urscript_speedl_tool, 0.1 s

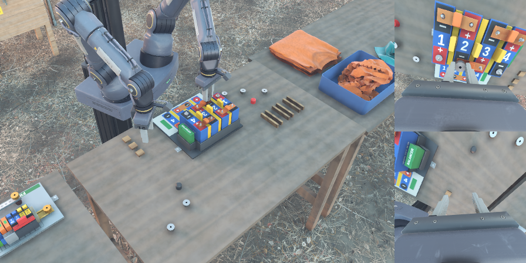R -176 998 951, 1 100 0, -17 0 -99, 57. L 46 1061 1223, 0 100 0, -65 0 -76, 24. Base. Camera 1213, 0 72 69, 100 0 0

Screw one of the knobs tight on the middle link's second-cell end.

speedl(in_tool([0.000, 0.000, 0.000, 0.00, 0.00, 0.00]), a=5) # right
rq_move(123) # right
speedl(in_tool([0.000, 0.000, 0.000, 0.00, 0.00, 2.14]), a=5) # left
rq_move(255) # left
set_base([0.000, 0.000, 0.00])
